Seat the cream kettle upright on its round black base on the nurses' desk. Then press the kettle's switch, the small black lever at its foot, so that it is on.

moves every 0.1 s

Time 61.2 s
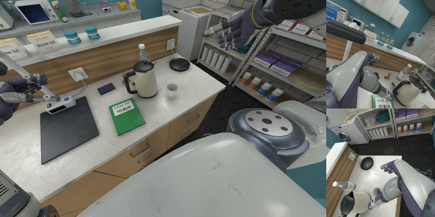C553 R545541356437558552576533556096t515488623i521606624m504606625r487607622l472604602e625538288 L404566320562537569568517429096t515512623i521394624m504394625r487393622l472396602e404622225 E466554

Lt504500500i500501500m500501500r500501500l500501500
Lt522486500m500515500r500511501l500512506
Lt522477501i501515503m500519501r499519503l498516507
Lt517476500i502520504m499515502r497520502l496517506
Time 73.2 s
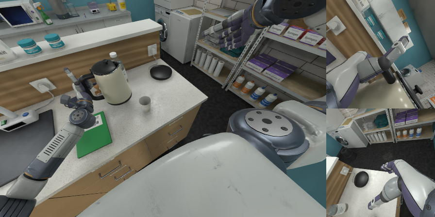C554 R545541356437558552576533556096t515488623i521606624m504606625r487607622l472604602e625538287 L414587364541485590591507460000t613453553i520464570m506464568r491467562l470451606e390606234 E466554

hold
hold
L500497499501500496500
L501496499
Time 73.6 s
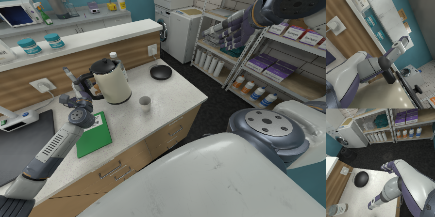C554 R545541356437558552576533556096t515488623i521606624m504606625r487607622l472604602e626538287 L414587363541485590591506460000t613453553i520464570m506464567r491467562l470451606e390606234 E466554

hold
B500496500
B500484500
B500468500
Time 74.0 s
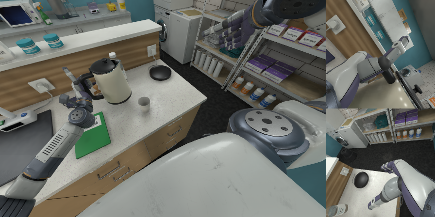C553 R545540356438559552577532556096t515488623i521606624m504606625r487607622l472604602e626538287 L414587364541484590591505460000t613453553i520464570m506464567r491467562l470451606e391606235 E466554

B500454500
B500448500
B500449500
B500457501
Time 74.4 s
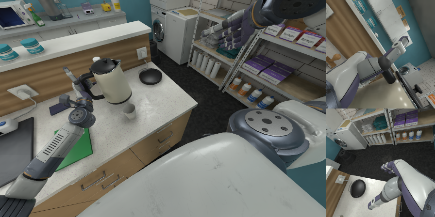C554 R545542356437558551576533555096t515488623i521606624m504606625r487607622l472604602e622538285 L414586363541485590591506459000t613453553i520464570m506464567r491467562l470451606e387606232 E466554

B500472501
B500489500
hold
B500501500
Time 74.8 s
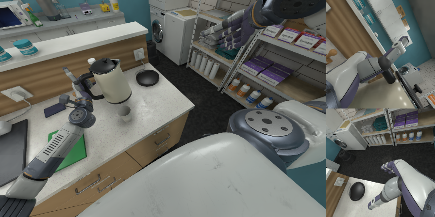C554 R545541356437558552576533556096t515488623i521606624m504606625r487607622l472604602e626538287 L414586364540484590591505460000t613453553i520464570m506464567r491467562l470451606e391606235 E466554

B500498500
B500496500
B500495500
B500494500
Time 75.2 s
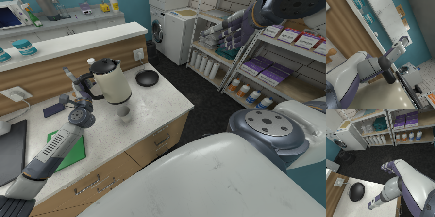C554 R545541356437558552576533555096t515488623i521606624m504606625r487607622l472604602e625538287 L414586363541485590591506460000t613453553i520464570m506464567r491467562l470451606e389606234 E466554

B500493500
B500492500
B500492500
B500492500
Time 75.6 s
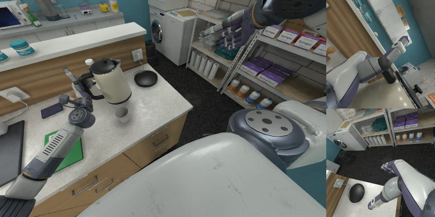C554 R545541356437558552576533556096t515488623i521606624m504606625r487607622l472604602e626538287 L414586363541484590591505460000t613453553i520464570m506464567r491467562l470451606e390606235 E466554

B500491500
B500490500
B500490500
B500490500
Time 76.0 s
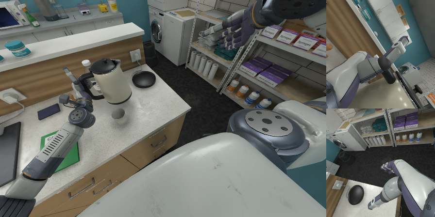C554 R545541356437558552576533556096t515488623i521606624m504606625r487607622l472604602e625538287 L414586363541484590591506460000t613453553i520464570m506464567r491467562l470451606e390606234 E466554

B500489500
B500489501
B500489501
B500490500
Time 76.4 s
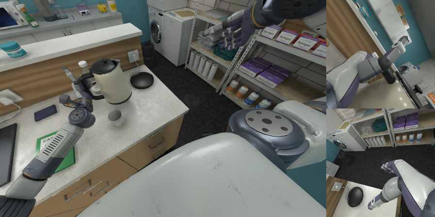C554 R545541356437558552576533556096t515488623i521606624m504606625r487607622l472604602e625538287 L414586363541485590591506460000t613453553i520464570m506464567r491467562l470451606e390606234 E466554

B500490500
B500490500
B500490500
B500491500
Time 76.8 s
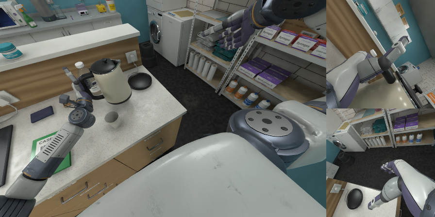C554 R545541356437558552576533556096t515488623i521606624m504606625r487607622l472604602e625538287 L414586363541484590591506460000t613453553i520464570m506464567r491467562l470451606e390606234 E466554

B500491500
B500492500
B500493500
B500494500
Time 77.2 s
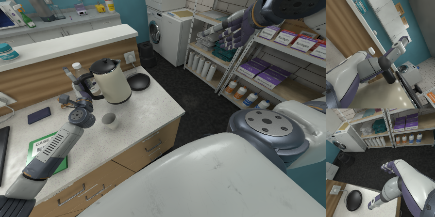C554 R545541356437558552576533556096t515488623i521606624m504606625r487607622l472604602e625538287 L414586363541484590591506460000t613453553i520464570m506464567r491467562l470451606e390606234 E466554

B500494500
B500495500
B500497500
B500498500
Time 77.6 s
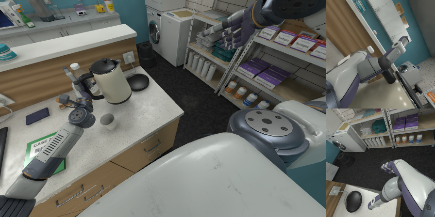C554 R545541356437558552576533556096t515488623i521606624m504606625r487607622l472604602e625538287 L414586363541485590591506460000t613453553i520464570m506464567r491467562l470451606e390606234 E466554

hold
hold
hold
B500499500
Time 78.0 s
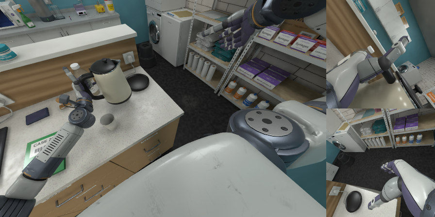C554 R545541356437558552576533556096t515488623i521606624m504606625r487607622l472604602e626538287 L414586363541484590591505460000t613453553i520464570m506464567r491467562l470451606e390606235 E466554

hold
B500498500
hold
B500498500
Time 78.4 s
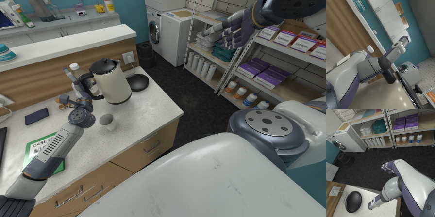C554 R545541356437558552576533556096t515488623i521606624m504606625r487607622l472604602e625538287 L414586363541485590591506460000t613453553i520464570m506464567r491467562l470451606e390606234 E466554

B500497500
B500497500
B500497500
B500497500
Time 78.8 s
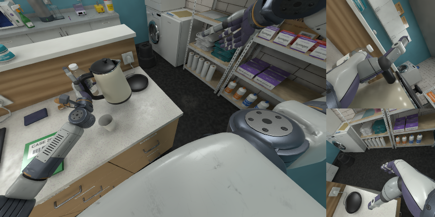C554 R545541356437558552576533556096t515488623i521606624m504606625r487607622l472604602e625538287 L414586363541485590591506460000t613453553i520464570m506464567r491467562l470451606e390606234 E466554

B500496500
B500496500
B500496500
B500496500
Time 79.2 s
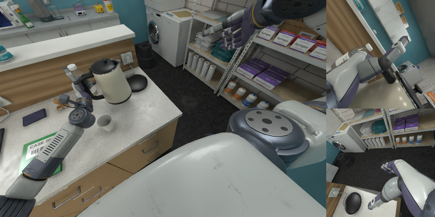C554 R545541356437558552576533556096t515488623i521606624m504606625r487607622l472604602e625538287 L414586363541484590591506460000t613453553i520464570m506464567r491467562l470451606e390606234 E466554

B500495500
B500495500
B500495500
B500495500
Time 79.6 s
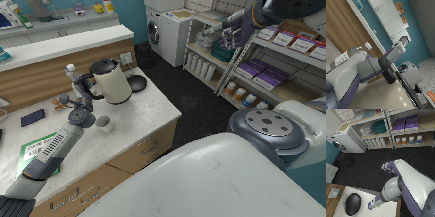C554 R545541356437558552576533555096t515488623i521606624m504606625r487607622l472604602e626538287 L414587363541484590591505460000t613453553i520464570m506464567r491467562l470451606e391606235 E466554

B500495500
B500495500
B500494500
B500503500
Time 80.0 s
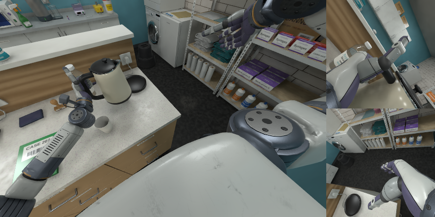C554 R545541356438559552577532555096t515488623i521606624m504606625r487607622l472604602e628538288 L414587364541484590591505460000t613453553i520464570m506464567r491467562l470451606e392606235 E466554

B500511500
B500515500
hold
hold
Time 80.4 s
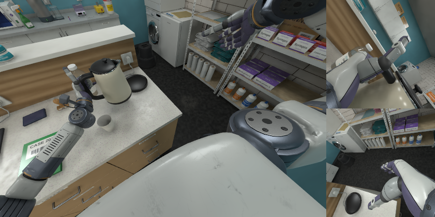C553 R545541356437558552576533556096t515488623i521606624m504606625r487607622l472604602e626538288 L414586364541484590591505460000t613453553i520464570m506464567r491467562l470451606e391606236 E466554

hold
hold
hold
hold
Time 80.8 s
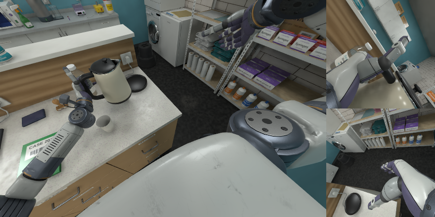C554 R545541356437558552576533556096t515488623i521606624m504606625r487607622l472604602e625538287 L414586363541485590591506460000t613453553i520464570m506464567r491467562l470451606e390606234 E466554

hold
hold
hold
hold
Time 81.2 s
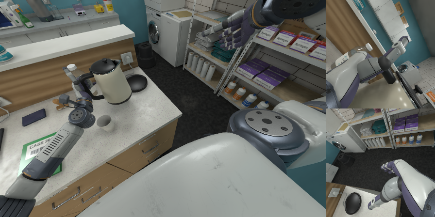C554 R545541356437558552576533555096t515488623i521606624m504606625r487607622l472604602e625538287 L414587363541485590591506460000t613453553i520464570m506464567r491467562l470451606e390606234 E466554

hold
hold
hold
hold
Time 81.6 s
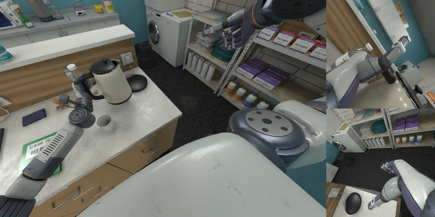C554 R545541356437558552576533556096t515488623i521606624m504606625r487607622l472604602e626538287 L414586363541484590591506460000t613453553i520464570m506464567r491467562l470451606e390606235 E466554

E499499
E485489
E457470
E423446
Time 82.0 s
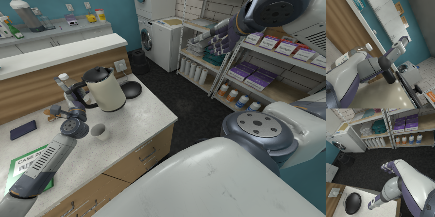C550 R533542359433558545571533563096t515488623i521606624m504606625r487607622l472604602e620539299 L402588354532484594595506469000t613453553i520464570m506464567r491467562l470451606e391607223 E460550

E393426
E375413
E372411
E386421
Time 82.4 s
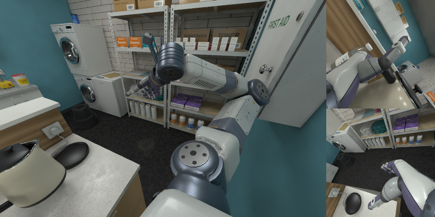C531 R474548358420558511536533587096t515488623i521606624m504606625r487607622l472604602e579545342 L359594296487484598599506514000t613453553i520464570m506464567r491467562l470451606e406613174 E434532

E415440
E450465
hold
hold
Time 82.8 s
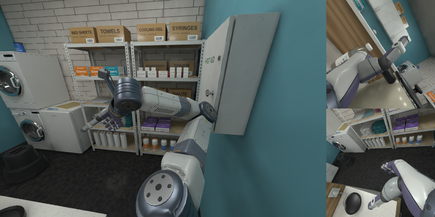C520 R438552344420558487509533594096t515488623i521606624m504606625r487607622l472604602e542549360 L346598251459484590591506542000t613453553i520464570m506464567r491467562l470451606e427617148 E417520

hold
hold
hold
hold
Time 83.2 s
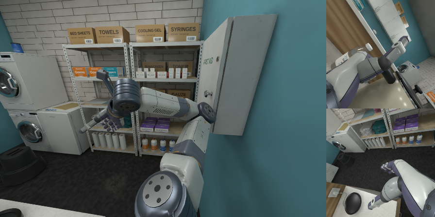C519 R437552344420558487508533594096t515488623i521606624m504606625r487607622l472604602e542549360 L345598250459484590590506542000t613453553i520464570m506464567r491467562l470451606e427617148 E417520

R495503500
R487507501
R480511502
R477514503
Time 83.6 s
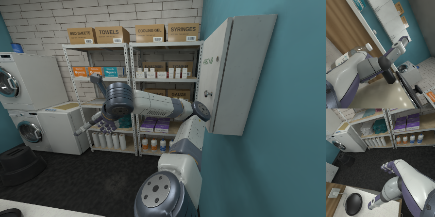C519 R431556345420558487508533594096t515488623i521606624m504606625r487607622l472604602e537549362 L345598250459484590590505542000t613453553i520464570m506464567r491467562l470451606e427617148 E417520

R473516504
R471516504
R469517503
R469517503
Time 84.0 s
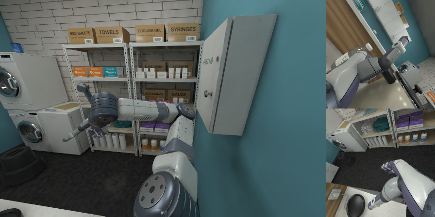C519 R418563346420558486508533594096t515488623i521606624m504606625r487607622l472604602e524552367 L345598250459484590590505543000t613453553i520464570m506464567r491467562l470451606e427617148 E417520

R470517504
R470517504
R472516503
R475515502
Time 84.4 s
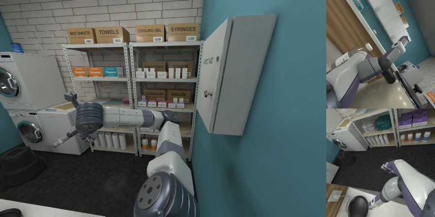C519 R405570348420559486508533594096t515488623i521606624m504606625r487607622l472604602e509562371 L345598250459485590590505543000t613453553i520464570m506464567r491467562l470451606e427617148 E417520

R480511502
R484509502
R492504501
hold
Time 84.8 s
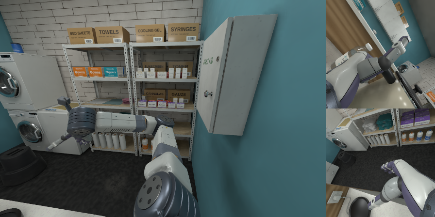C519 R399574349420558487508533594096t515488623i521606624m504606625r487607622l472604602e501568371 L345598250459484590590505542000t613453553i520464570m506464567r491467562l470451606e427617148 E417520

hold
hold
hold
hold
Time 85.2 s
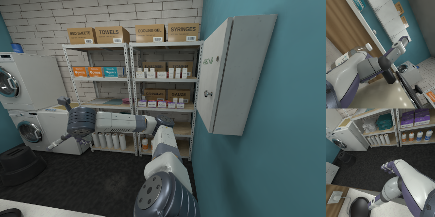C519 R399574349420558487508533594096t515488623i521606624m504606625r487607622l472604602e501568371 L345598250459484590590506542000t613453553i520464570m506464567r491467562l470451606e427617148 E417520

R503499499
R504498499
hold
hold
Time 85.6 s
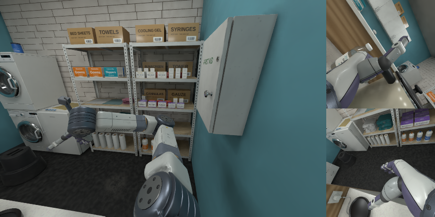C519 R399573349420558487508533594096t515488623i521606624m504606625r487607622l472604602e501568371 L345598250459484590590506542000t613453553i520464570m506464567r491467562l470451606e427617148 E417520

hold
E501500
E513507
E538520
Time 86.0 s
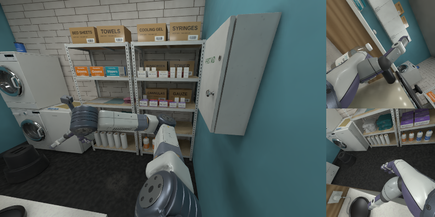C520 R403573351420558489511533594096t515488623i521606624m504606625r487607622l472604602e505568371 L346598254461484591592506540000t613453553i520464570m506464567r491467562l470451606e425617150 E418521

E571539
E603556
E627569
E640576
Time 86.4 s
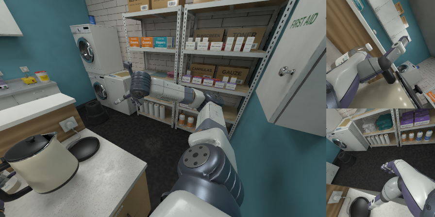C534 R464568382422558524550533580096t515488623i521606624m504606625r487607622l472604602e565563356 L371593318504484599600506497000t613453553i520464570m506464567r491467562l470451606e398612190 E444535

E639575
E624567
E597552
E562534
